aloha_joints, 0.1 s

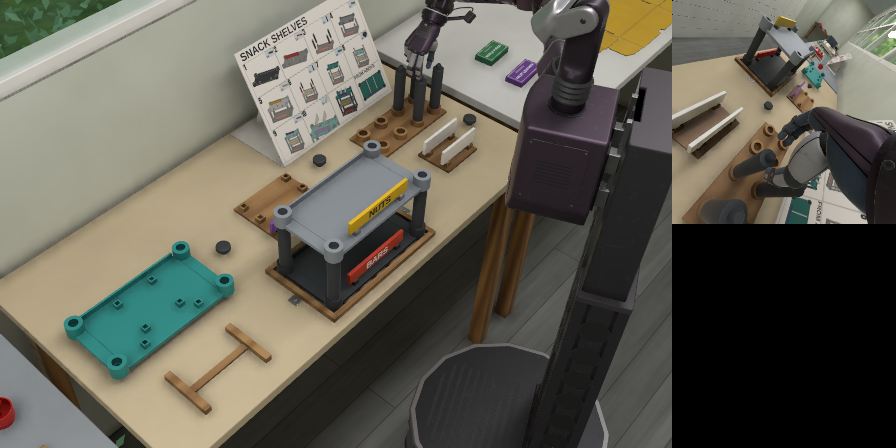R joints 110 81 -124 76 -46 73 92, 415 -424 175, 0 0 -100, 31 95 0, 41, tips 13 13 104, 20 66 106, 5 66 106, -8 34 55, -18 33 50. Torso joints 685. Base. Camera 29 1295 1405, 23 -66 -71, -94 -34 1
[1.926, 1.406, -2.156, 1.334, -0.802, 1.272, 1.607, 0.50, 0.013, 0.013, 0.104, 0.020, 0.066, 0.106, 0.005, 0.066, 0.106, -0.008, 0.034, 0.055, -0.018, 0.033, 0.050, 0.685, 0.000, 0.000, 0.000]

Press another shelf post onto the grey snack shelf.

[1.894, 1.398, -2.162, 1.325, -0.785, 1.247, 1.581, 0.50, 0.013, 0.013, 0.105, 0.020, 0.066, 0.105, 0.005, 0.066, 0.105, -0.008, 0.033, 0.055, -0.018, 0.033, 0.050, 0.685, 0.000, 0.000, 0.000]
